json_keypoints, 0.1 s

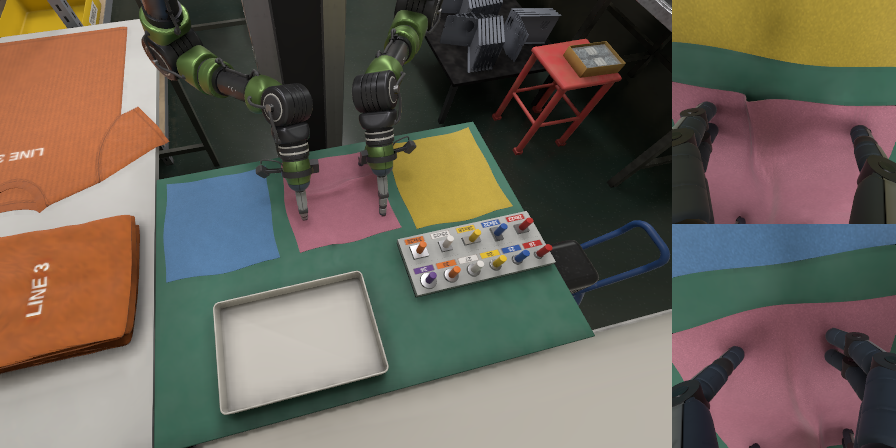R 323 -79 22, -2 0 -100, -100 7 2, 81, tips 0 -49 146, 12 49 146, -12 49 146. L 323 101 15, -1 0 -100, 100 1 -1, 126, tips 0 77 144, 12 -74 146, -12 -74 146. Base. Camera 758 -100 707, -45 11 -89, 23 97 0
{"right": {"points": [325.4, -79.7, 141.5, 373.3, -82.7, 20.5, 272.3, -76.1, 22.7], "thumb": [0.0, -49.5, 145.8], "index": [11.5, 48.9, 146.4], "middle": [-11.5, 48.8, 146.4]}, "left": {"points": [324.0, 101.3, 135.0, 395.8, 101.8, 14.3, 249.7, 101.0, 15.8], "thumb": [0.0, 77.3, 144.3], "index": [11.5, -73.6, 146.3], "middle": [-11.5, -74.5, 146.3]}, "base": [0.0, 0.0, 0.000]}

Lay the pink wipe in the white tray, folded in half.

{"right": {"points": [325.7, -79.6, 141.4, 373.5, -82.7, 20.3, 272.5, -76.1, 22.6], "thumb": [0.0, -49.1, 145.4], "index": [11.5, 49.0, 146.3], "middle": [-11.5, 48.9, 146.3]}, "left": {"points": [330.2, 101.4, 131.9, 400.5, 102.1, 10.4, 254.8, 101.1, 13.5], "thumb": [0.0, 75.3, 145.2], "index": [11.5, -72.1, 146.9], "middle": [-11.5, -73.8, 146.2]}, "base": [0.1, -0.1, 0.000]}
